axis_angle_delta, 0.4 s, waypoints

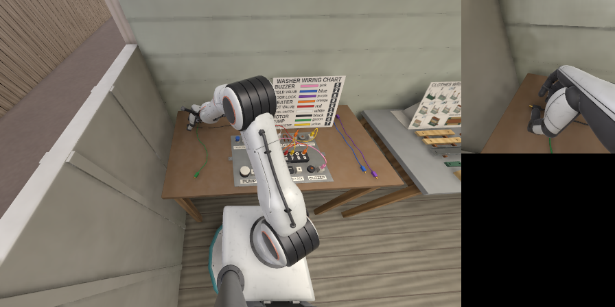R 699 421 51, -2 56 -83, 100 4 0, 21, tips 24 37 154, 24 96 156, 9 62 105, -14 57 94, -30 55 84. Base. Head 0 56. Camera 13 158 751, 55 0 -83, 0 -100 0

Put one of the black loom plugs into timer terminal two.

position: 0.5 0.7 -2.2; rotation: 0.05 -0.22 -0.97 0.5; gripper: 2.1; index: 0.0 0.0 0.0; middle: 0.0 0.0 0.0; ring: 0.0 0.0 0.0; little: 0.0 0.0 0.0
base: 0.0 0.0 0.0
